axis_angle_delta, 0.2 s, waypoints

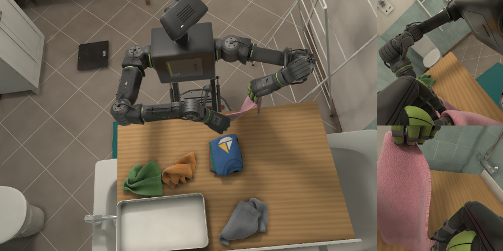R 376 160 1057, -28 13 -95, 50 87 -2, 0, tips 15 45 124, 22 52 126, 5 44 122, -13 47 122, -28 49 109. L 312 294 1163, 2 -13 -99, -1 99 -13, 0, tips 18 -42 123, 20 -59 125, 2 -49 127, -13 -48 122, -27 -49 110. Base. Camera 871 118 2248, -38 -9 -92, 4 99 -11

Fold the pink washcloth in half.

right position: -0.7 1.3 1.0; rotation: -0.06 -0.63 -0.77 4.5; thumb: 0.5 3.6 -2.2; index: -0.4 -2.6 -1.3; middle: 0.0 -0.6 -0.4; ring: 0.0 0.0 0.0; little: 0.0 0.0 0.0
left position: 0.1 2.4 -0.4; rotation: -0.09 -0.02 1.00 5.5; thumb: 0.2 -3.4 -2.0; index: 0.1 1.8 -0.8; middle: 0.3 1.3 -0.8; little: 0.0 0.0 0.0
base: 0.0 0.0 0.0
